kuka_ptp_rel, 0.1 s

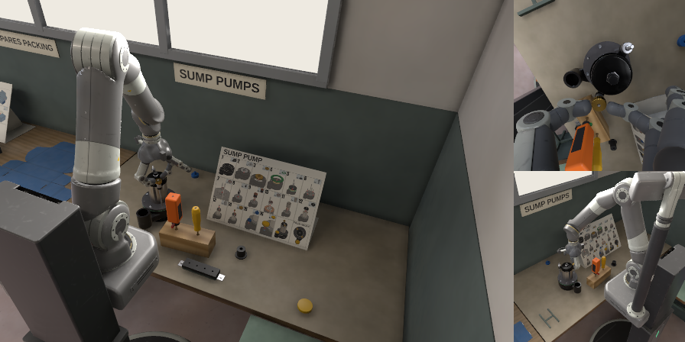R joints -4 16 15 126 -18 45 33, 459 127 199, 0 0 -100, 93 -36 0, 23, tips 0 -25 158, 30 114 165, 0 21 160, -30 119 162. Torso joints 790. Base. Camera -397 -571 1029, 76 28 -59, 37 -93 4

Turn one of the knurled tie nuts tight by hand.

PTP_REL {A1 2.47, A2 0.26, A3 2.84, A4 -0.04, A5 -1.46, A6 0.18, A7 -8.20}
SET_index({index_x 0.0, index_y 1.0, index_z -0.6})
SET_ring({ring_x 0.0, ring_y 1.3, ring_z -0.5})
